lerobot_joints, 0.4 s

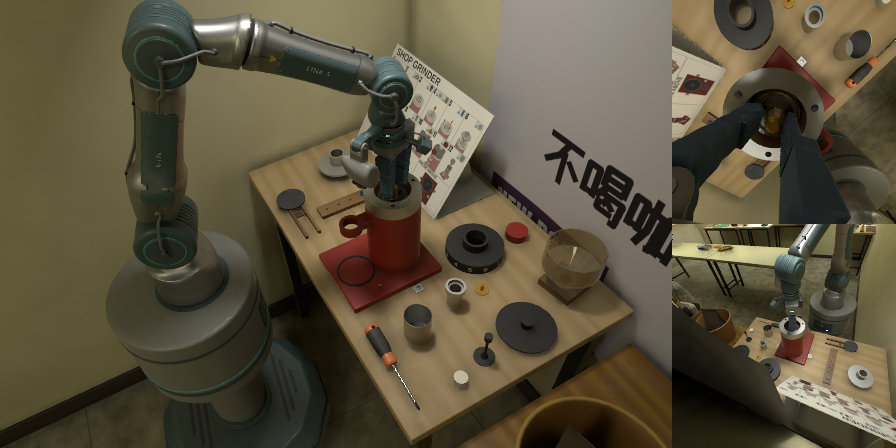R joints 9 12 106 -1 63 -131, 494 -81 238, -3 -1 -100, -84 -53 3, 28. Torso joints 62. Base. Camera 206 -814 980, 15 67 -73, 94 -32 -10
{"j1.pos": 9.3, "j2.pos": 12.0, "j3.pos": 105.7, "j4.pos": -1.2, "j5.pos": 63.5, "j6.pos": -131.1, "grip.pos": 31, "t1.pos": 62.4, "forward.pos": 0.0, "left.pos": 0.0, "turn_left.pos": 0.0}

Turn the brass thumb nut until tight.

{"j1.pos": 9.3, "j2.pos": 12.3, "j3.pos": 105.3, "j4.pos": -1.5, "j5.pos": 63.3, "j6.pos": -144.4, "grip.pos": 0, "t1.pos": 62.4, "forward.pos": 0.0, "left.pos": 0.2, "turn_left.pos": 0.0}
